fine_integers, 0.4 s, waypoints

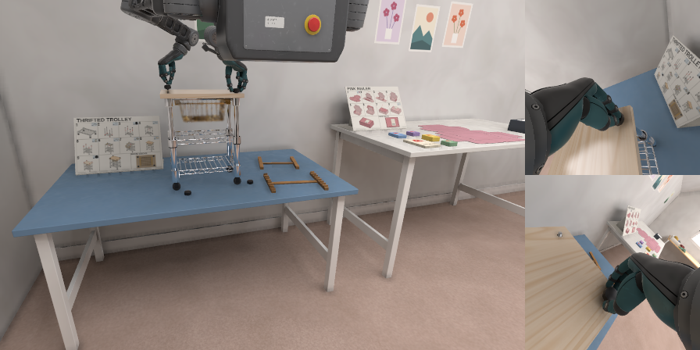R 429 20 443, 0 -1 -100, 37 -93 1, 27, tips 15 23 124, 24 64 126, 7 66 126, -10 42 56. L 619 290 460, 1 -1 -100, 31 -95 2, 0, tips 15 -42 124, 24 -50 125, 6 -50 125, -10 -42 60. Base. Camera -856 325 529, 89 -30 -34, -31 -95 2
42941,1977,44256,30798,5822,-17,2676,1474,2314,12431,2442,6362,12571,672,6617,12560,-989,4200,5644,61852,28968,46006,30874,4967,129,0,1508,-4178,12397,2401,-4993,12525,561,-4977,12488,-1026,-4161,6018,0,0,0

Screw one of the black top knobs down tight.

42997,2028,44276,25632,18041,-98,3777,1531,2070,12433,2341,7318,12568,599,7353,12565,-984,4009,6396,61831,28957,45993,30876,4966,126,0,1577,-4478,12286,2395,-4882,12515,597,-4819,12421,-1023,-4141,5999,2,-23,1
